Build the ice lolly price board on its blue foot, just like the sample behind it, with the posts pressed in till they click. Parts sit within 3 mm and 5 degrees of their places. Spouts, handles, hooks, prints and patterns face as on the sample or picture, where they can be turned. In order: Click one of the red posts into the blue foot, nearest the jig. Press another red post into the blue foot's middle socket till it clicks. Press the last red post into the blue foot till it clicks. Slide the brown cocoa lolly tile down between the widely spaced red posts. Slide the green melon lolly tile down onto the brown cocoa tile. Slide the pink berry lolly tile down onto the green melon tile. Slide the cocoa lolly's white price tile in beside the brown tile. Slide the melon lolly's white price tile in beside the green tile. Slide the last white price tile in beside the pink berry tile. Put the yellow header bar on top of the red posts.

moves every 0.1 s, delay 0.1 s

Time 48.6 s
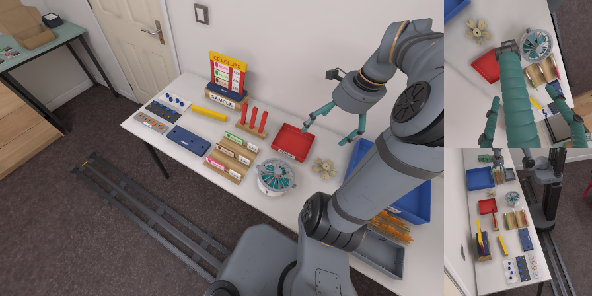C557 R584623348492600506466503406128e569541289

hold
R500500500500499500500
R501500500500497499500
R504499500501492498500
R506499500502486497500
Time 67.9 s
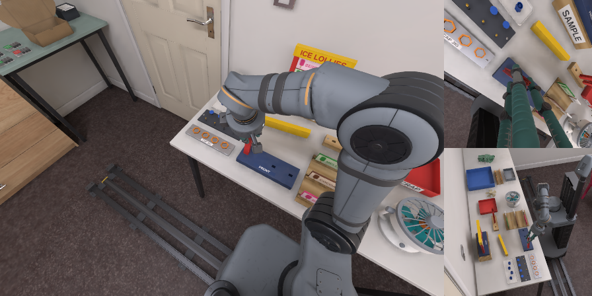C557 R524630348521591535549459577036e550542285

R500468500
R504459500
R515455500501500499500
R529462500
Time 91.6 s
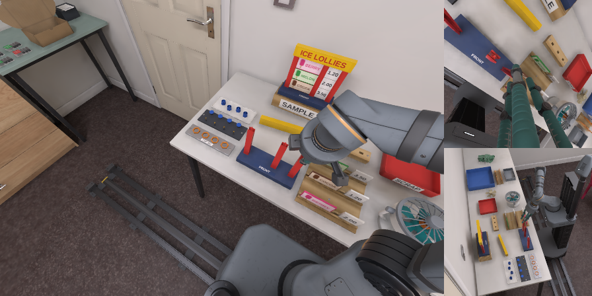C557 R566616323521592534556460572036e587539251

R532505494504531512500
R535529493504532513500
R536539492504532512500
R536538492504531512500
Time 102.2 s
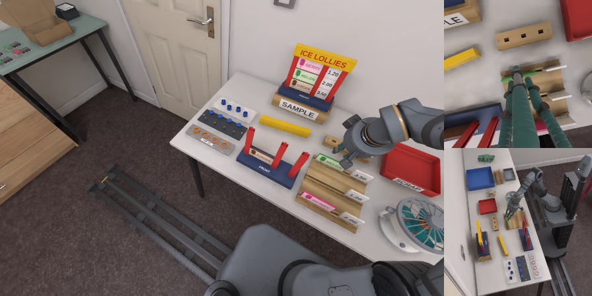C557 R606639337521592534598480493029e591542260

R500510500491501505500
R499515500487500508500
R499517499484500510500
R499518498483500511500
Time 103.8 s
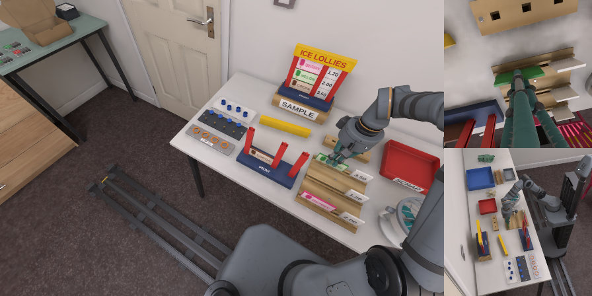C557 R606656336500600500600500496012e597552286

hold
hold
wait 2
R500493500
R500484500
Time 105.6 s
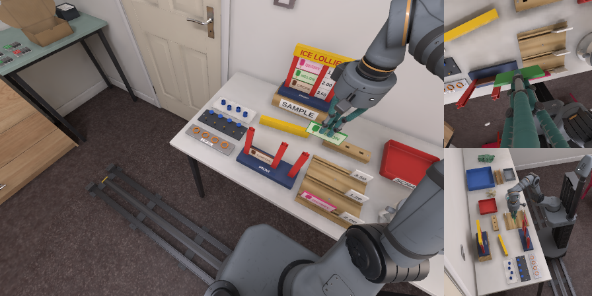C557 R574609338501600500600499496011e579542280

R443498504
R443500504
R448501504e479505515
R454500503
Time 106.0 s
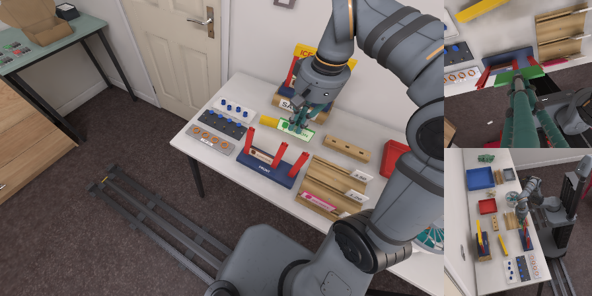C557 R549609339501600500600499496011e569543286

R466500502
R479500502
R491500501
R498499500
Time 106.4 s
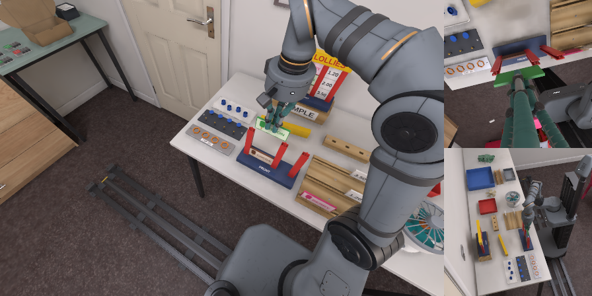C557 R536609340501600500600499496011e564544289

hold
R500500500
R500501500
R501506500
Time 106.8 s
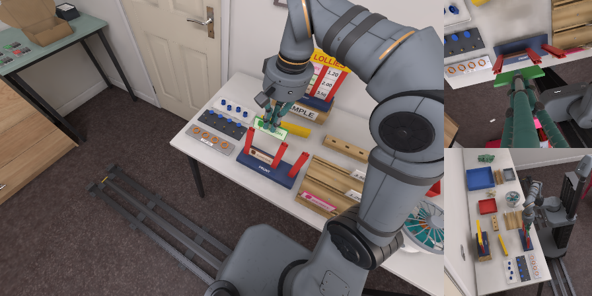C557 R536609340500600500600500496011e564544289

R502511501
R501514501500499500500
R501516500
R500520500500500500500
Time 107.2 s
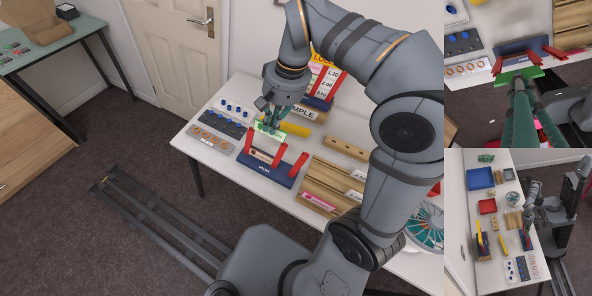C557 R537615340501600500600499497011e565545289

R500525500
R500534500
R500540500
R500537500
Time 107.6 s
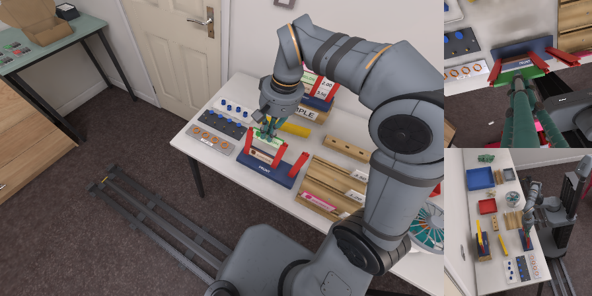C557 R537629341501600500600499497011e565546290

R500530500
R500520500
R500511500
R501505500
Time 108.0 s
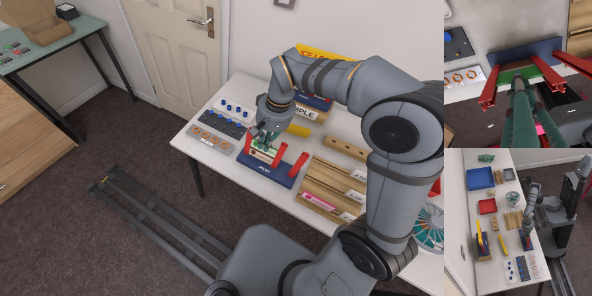C557 R537638341501600500600499497011e564548291

hold
hold
hold
R500500500500500500510
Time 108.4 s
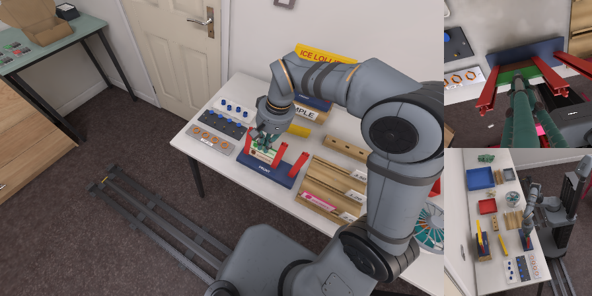C557 R537639341500600500600500497011e565548291

R500500500500500500507
hold
hold
R500499500
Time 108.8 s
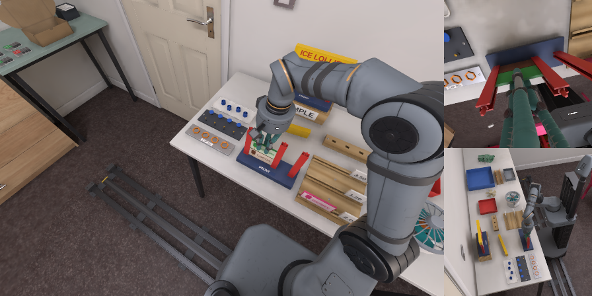C557 R537639341500600500600500497018e565548291

R500493500
R500485500
R500471500
R500459500
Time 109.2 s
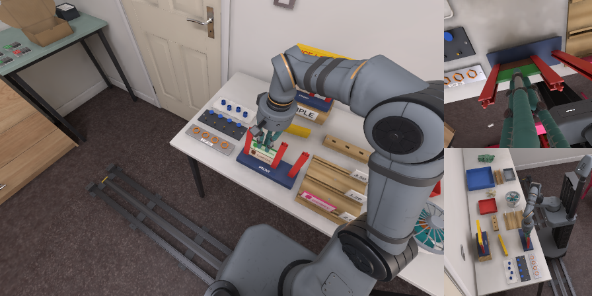C557 R537632341500600500600500497018e565547290

R501451499500500499500
R504449495501500498511
R517463483502500498500
R532481470503500497500
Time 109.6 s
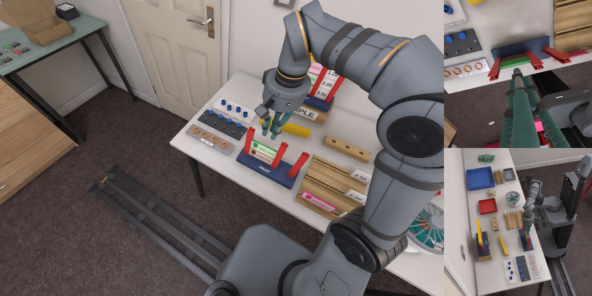C557 R542612336502600503600498497019e568543284

R541493462504500497500
R541499461504500497500
R540504462503500497500
R540509463503500497500
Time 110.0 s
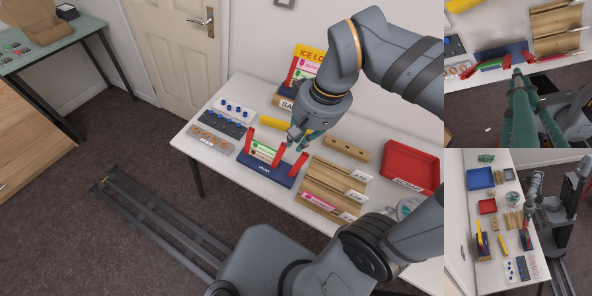C557 R557612322506599509600495497025e581539263

R539518464503500497500
R537526466503500497500
R532533470503500497500
R527539474504501498500
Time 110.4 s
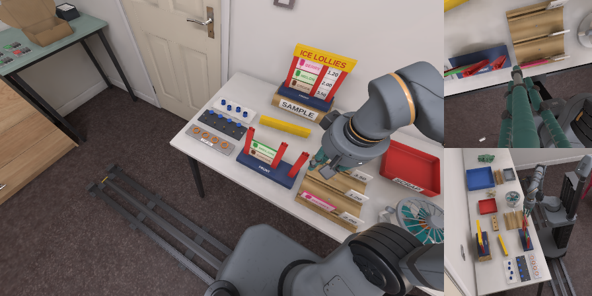C557 R573622307510598515600491496030e591540243

R523541478503501498500
R519537482503500498500e493494483
R513528487
R508523488502500499500
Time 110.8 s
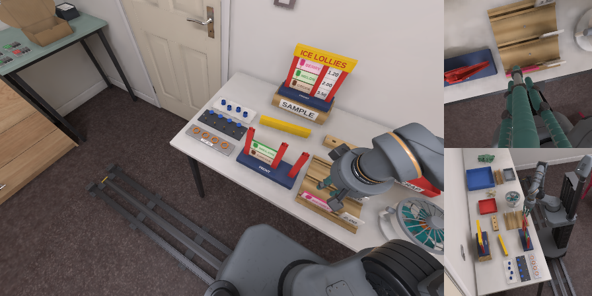C557 R582639299513597519599488495030e591539237

R503511494
R501502501
hold
hold
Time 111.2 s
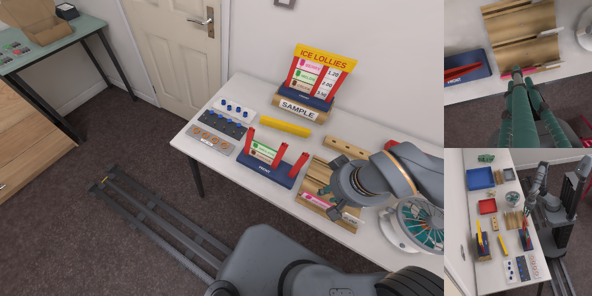C557 R582640298513597520599488495030e591539235

hold
R500500501
R500500501
R500500501
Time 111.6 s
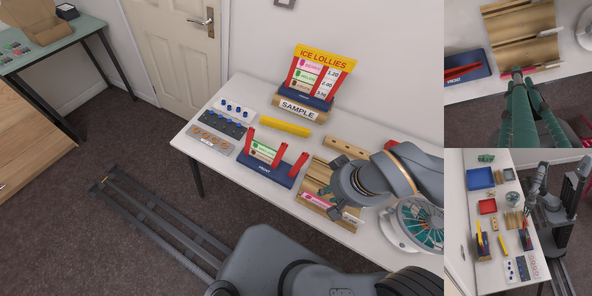C557 R582640299513597520599488495030e591539235

hold
hold
hold
R500505500497500502500
R500511499493500504500
